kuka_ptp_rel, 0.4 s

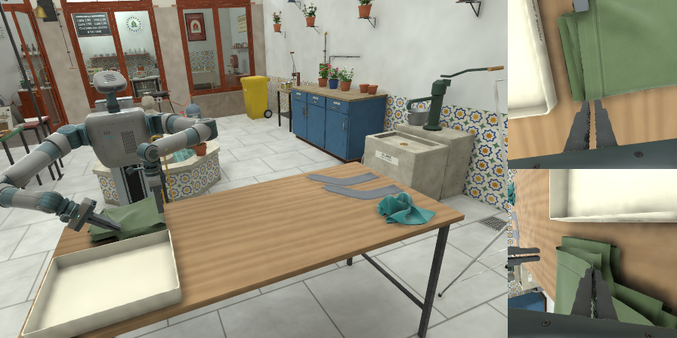R joints 72 39 -78 91 -69 56 -136, 652 -54 66, 0 74 -67, -8 -67 -74, 4. L joints 94 28 -93 89 93 -89 -30, 661 132 108, 0 0 -100, -100 1 0, 9. Torso joints 613. Base. Camera 1851 146 728, -87 31 -39, 36 93 -7

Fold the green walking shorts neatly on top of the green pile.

R: PTP_REL {A1 0.16, A2 -2.40, A3 0.77, A4 -4.55, A5 2.01, A6 3.16, A7 -4.24}
R: GRIP(0.0)
L: GRIP(9.6)
